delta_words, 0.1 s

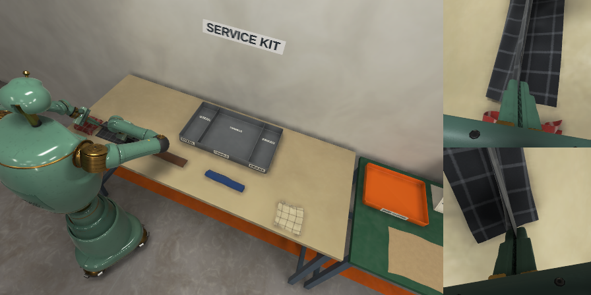R -475 1210 1025, 12 90 41, 36 -42 83, 2. L -707 1209 1110, 66 74 13, -35 45 -82, 2. Base. Camera 1287, 5 78 62, 100 -7 0

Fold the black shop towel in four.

R right 7 up 16 away 14 tipnear 2 cw 1 close 2 L right 4 up 17 away 15 tipnear 2 tipleft 1 close 2 B500500500
